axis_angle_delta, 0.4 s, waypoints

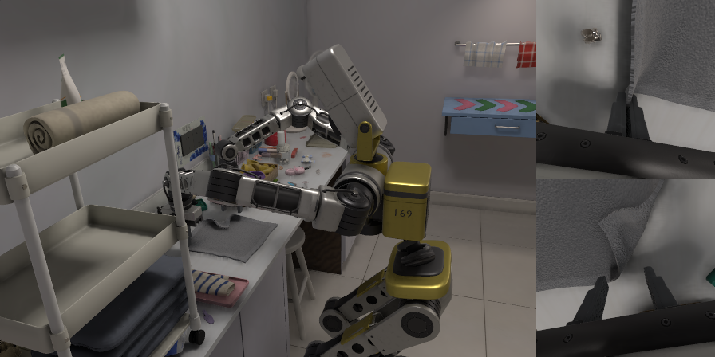R 513 -71 808, 0 0 -100, 100 -1 0, 50. L 560 160 794, 0 0 -100, -100 2 0, 3. Base. Camera -159 1219 1492, 35 -86 -37, -93 -36 -6

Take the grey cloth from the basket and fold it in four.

right position: 2.4 -1.0 3.7; rotation: -0.84 0.47 -0.25 0.3; gripper: 4.1
left position: 0.0 0.0 0.0; rotation: -0.09 -0.24 -0.97 0.2; gripper: 0.0
base: 0.0 0.0 0.0
